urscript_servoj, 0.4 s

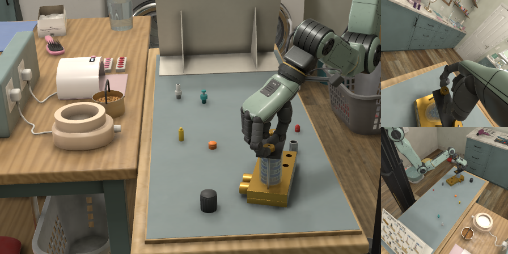R joints -40 14 105 -18 -86 25, 545 324 143, 0 -2 -100, 99 17 0, 2, tips 10 40 129, 36 69 131, 8 54 84, -14 50 75. Torso joints 793. Base. Camera 1059 1447 808, -26 -86 -44, -95 31 -3
servoj([-0.6950, 0.2408, 1.8348, -0.3213, -1.5065, 0.4417])
rq_move(251)
set_thumb([0.010, 0.040, 0.129])
set_index([0.036, 0.069, 0.131])
set_middle([0.008, 0.054, 0.084])
set_ring([-0.014, 0.050, 0.075])
set_torso([0.793])
set_base([0.000, 0.000, 0.0000])

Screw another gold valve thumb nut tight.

rq_move(255)
set_thumb([0.020, 0.043, 0.127])
set_index([0.029, 0.065, 0.128])
set_base([0.000, 0.000, -0.0001])
